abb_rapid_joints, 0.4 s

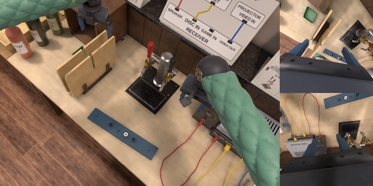R joints -14 132 25 110 130 -82 48, 642 -405 369, 0 0 -100, 30 95 0, 64. L joints 115 23 -99 76 -68 97 -127, 874 42 342, 0 0 -100, 0 -100 0, 110. Torso joints 572. Base. Camera 269 -274 1073, 45 7 -89, 27 -96 6
T_ROB_R: MoveAbsJ [-13.5,132.1,24.6,109.5,130.4,-82.0,48.3], vmax, fine, tool0;
T_ROB_R: g_MoveTo 64.0;
T_ROB_L: MoveAbsJ [115.1,22.8,-98.8,76.0,-68.2,96.6,-127.2], vmax, fine, tool0;
T_ROB_L: g_MoveTo 110.0;
Set_torso [572.0];
Set_base [0.0,0.0,0.0];

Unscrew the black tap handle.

T_ROB_R: MoveAbsJ [-26.3,135.6,35.9,99.7,129.3,-83.7,94.3], vmax, fine, tool0;
T_ROB_R: g_MoveTo 55.3;
T_ROB_L: MoveAbsJ [115.2,22.8,-98.8,76.2,-68.2,96.5,-127.0], vmax, fine, tool0;
Set_torso [572.9];
Set_base [0.0,0.2,0.0];
